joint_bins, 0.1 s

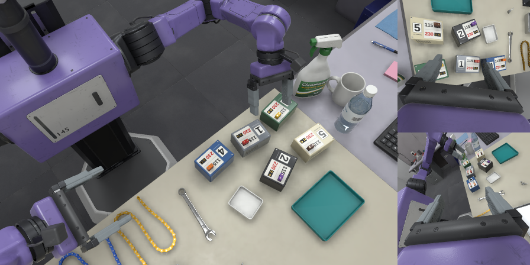R joints 112 53 92 106 133 70 -46, 431 -28 331, -12 87 -47, 95 -5 -32, 94. L joints 128 113 78 124 67 103 -27, 402 435 174, 48 -25 -84, -20 -96 17, 94. Torso joints 620. Camera 674 32 897, -39 24 -89, 59 81 -4

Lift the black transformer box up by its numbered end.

128 128 128 128 128 128 128 255 127 121 124 121 133 125 113 255 128
